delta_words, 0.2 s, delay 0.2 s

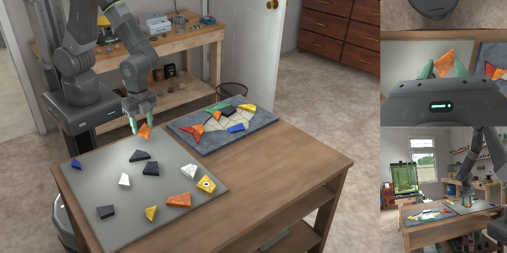R -189 654 966, 0 100 0, 79 0 62, 51. Base. Camera 719, -2 56 83, 100 3 0

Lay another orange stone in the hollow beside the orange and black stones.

R right 61 up 7 away 20 ccw 33 close 10 B500500500
